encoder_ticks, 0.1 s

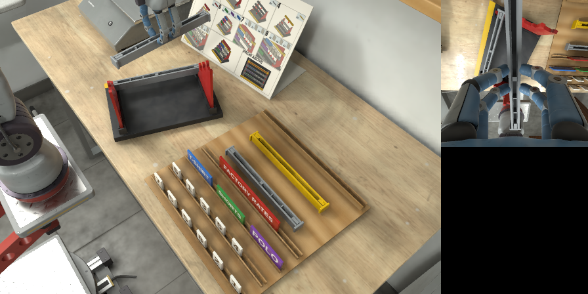R joints 0 3 108 -1 68 87, 711 -4 283, 1 -1 -100, 6 -100 1, 13, tips 18 -14 146, 18 15 146, -18 15 145, -18 -15 145. Torso joints 413. Base. Camera 332 -745 900, 36 47 -80, 79 -61 0
2049,2082,3280,2039,2820,3036,13,18,-14,146,18,15,146,-18,15,145,-18,-15,145,413,0,0,2048

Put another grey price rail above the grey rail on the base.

2002,2093,3338,2041,2749,3185,0,18,9,134,18,-17,127,-18,-18,128,-18,17,128,413,0,0,2048
